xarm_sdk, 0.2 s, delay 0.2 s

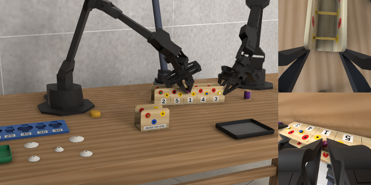R 218 -16 60, -29 50 -81, -23 -86 -45, 9. L 222 156 41, -10 -48 -87, -97 23 -1, 60. Camera 1323 -754 404, -87 41 -26, 43 91 1
right.set_servo_cartesian([218.1, -16.0, 60.2, -150.9, 21.4, -3.3])
right.set_gripper_position(114)
left.set_servo_cartesian([222.5, 156.3, 40.8, -179.2, -29.3, -103.9])
left.set_gripper_position(770)

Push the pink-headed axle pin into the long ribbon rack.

right.set_servo_cartesian([228.3, -18.2, 60.1, -150.9, 21.4, -3.1])
right.set_gripper_position(0)
left.set_servo_cartesian([222.4, 156.6, 40.8, -179.2, -29.2, -103.8])
left.set_gripper_position(641)
